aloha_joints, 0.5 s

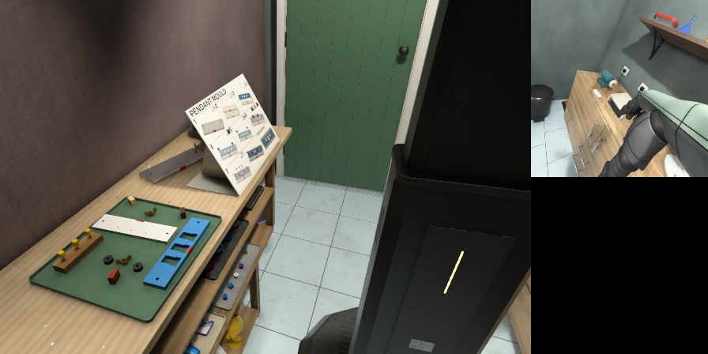R joints 47 15 121 -2 -92 11, 473 -400 282, 15 -3 -99, 53 -84 11, 115, tips 19 -13 148, 27 125 149, 5 126 150, -16 126 145. Torso joints 765. Base. Camera -641 217 585, 81 23 -54, 26 -97 -2
[0.828, 0.261, 2.106, -0.031, -1.607, 0.194, 1.00, 0.019, -0.013, 0.148, 0.027, 0.125, 0.149, 0.005, 0.126, 0.150, -0.016, 0.126, 0.145, 0.765, 0.000, 0.000, 0.000]

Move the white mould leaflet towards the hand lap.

[0.823, 0.261, 2.104, -0.036, -1.606, 0.197, 1.00, 0.019, -0.013, 0.148, 0.027, 0.125, 0.149, 0.005, 0.126, 0.150, -0.016, 0.126, 0.145, 0.765, 0.009, 0.001, 0.175]
